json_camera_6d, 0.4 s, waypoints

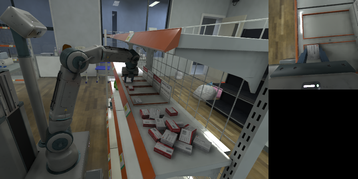R -44 -65 964, -15 62 77, 97 -3 22, 39. Base. Camera 1280, 5 -92 -38
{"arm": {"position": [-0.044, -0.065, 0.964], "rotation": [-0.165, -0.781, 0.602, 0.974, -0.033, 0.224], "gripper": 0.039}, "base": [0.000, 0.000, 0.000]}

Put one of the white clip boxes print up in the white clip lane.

{"arm": {"position": [-0.045, -0.065, 0.965], "rotation": [-0.165, -0.781, 0.602, 0.974, -0.034, 0.224], "gripper": 0.049}, "base": [0.000, 0.000, 0.000]}
